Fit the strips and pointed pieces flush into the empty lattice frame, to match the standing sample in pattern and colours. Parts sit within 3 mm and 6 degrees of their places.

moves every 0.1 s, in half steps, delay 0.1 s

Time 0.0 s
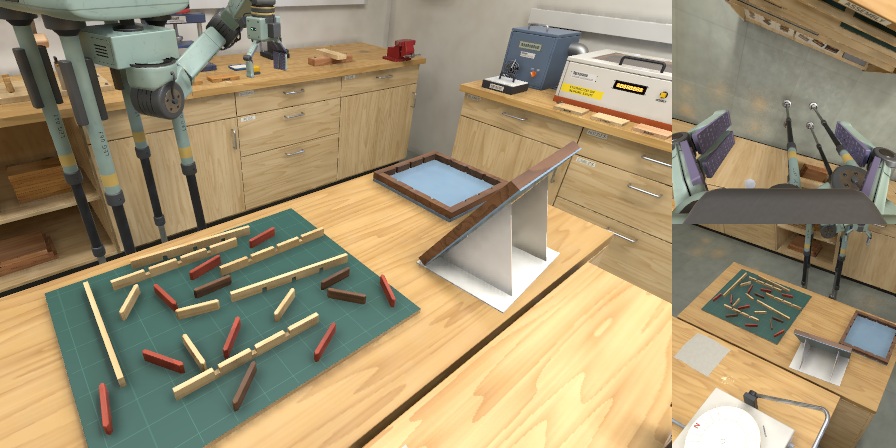C533 R453569551500600500448500415120e409550618

hold
B503501498
B510504494
B520507489
B530511483
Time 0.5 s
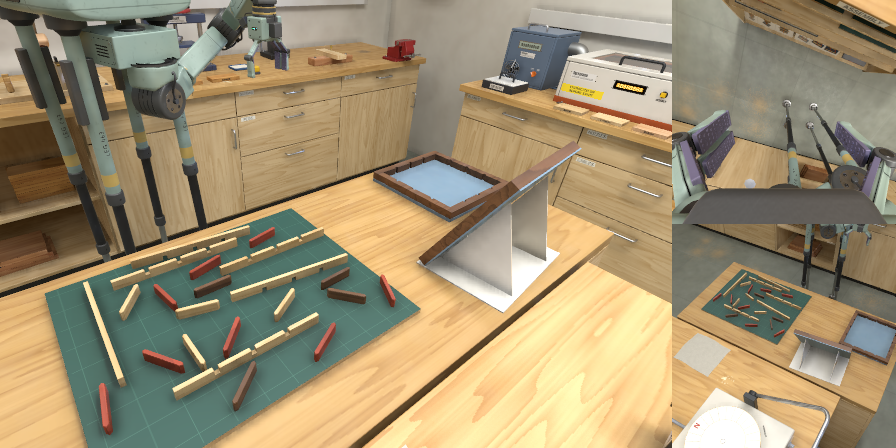C533 R455569549500600500447500415120e411550617

B539514477
B547516472
B554518469
B560520466
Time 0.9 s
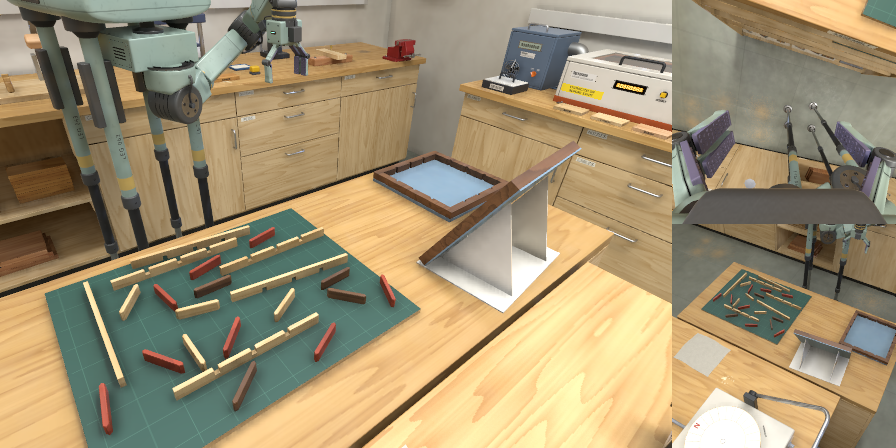C533 R471569536500600500441500419120e429550608

B563521464
B566522461
B566522462
B565522463
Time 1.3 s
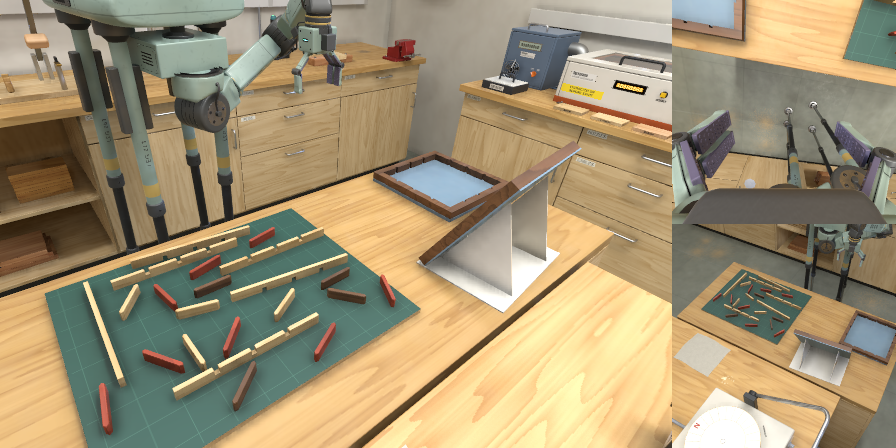C533 R497569510500600500432500427120e467550584

B561521465
B557519466
B551517469
B545515473
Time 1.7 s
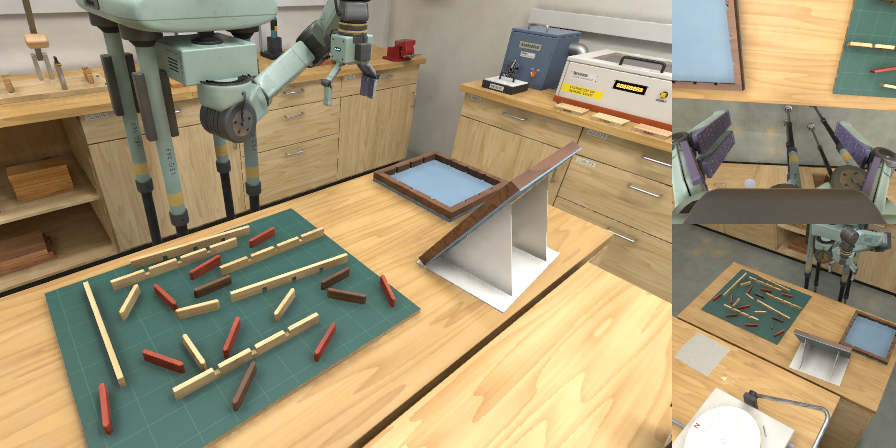C533 R513569490500600500426500433120e487550569

B536513479
B527510485
B517506490
hold
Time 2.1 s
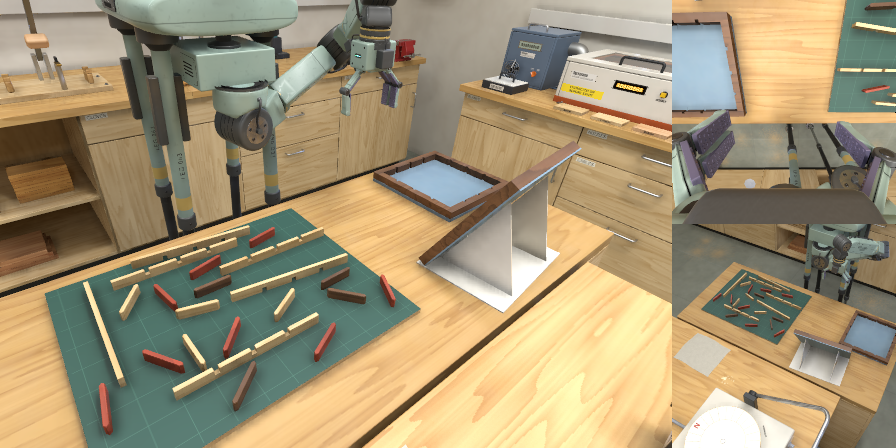C533 R523569475500600500422500438120e505550553

hold
hold
hold
hold
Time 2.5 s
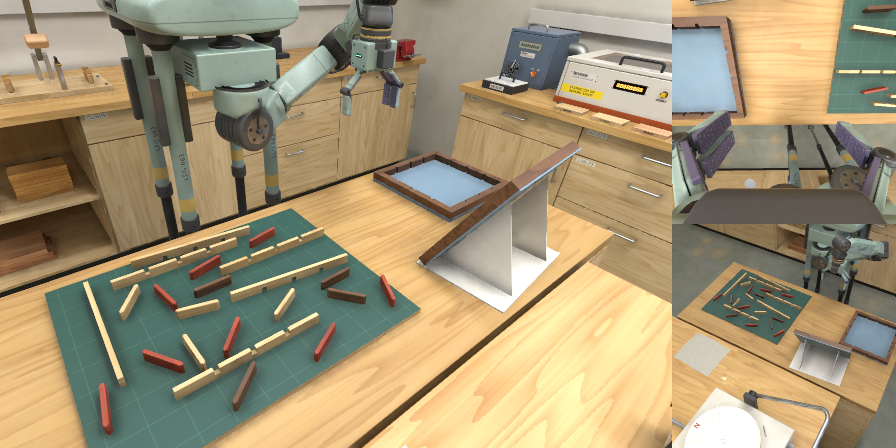C533 R523569475500600500422500438120e505550553

hold
hold
R493506493500506500460
R484512483500514500460
R476518470500524500460e512500488
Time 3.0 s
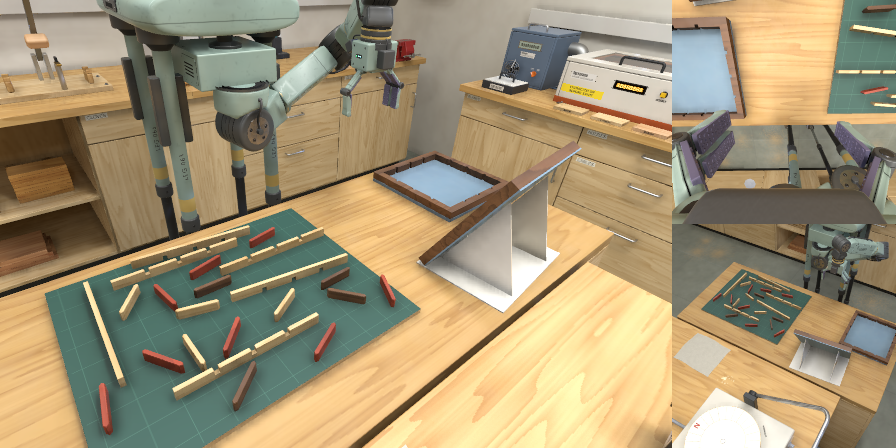C533 R523569475500600500421500439119e505550553

R469524463500532500460e511496484
R462528458500534500460e520500478
R461530456500536500460e526504475
R461530456500536500460e519498474
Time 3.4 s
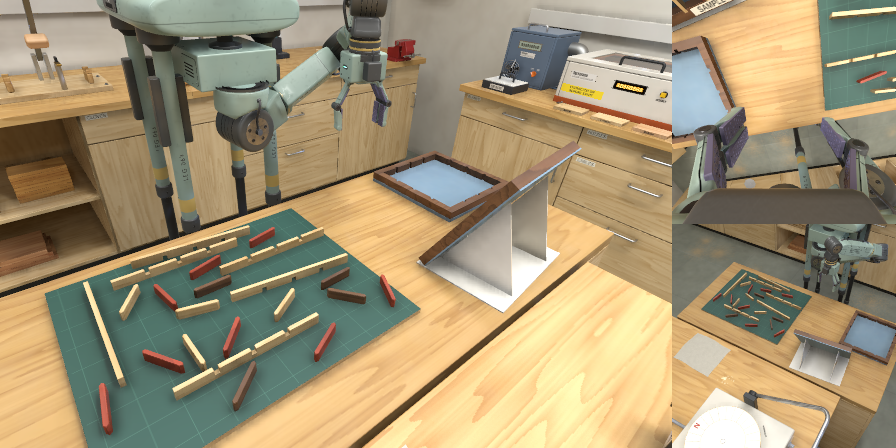C533 R516574467500600500410500457088e509550549

R461530456498536500460e521500470
R461530456498538502460e528506464
R461530456500538502460e533508459
R461530454500538500464e534508453
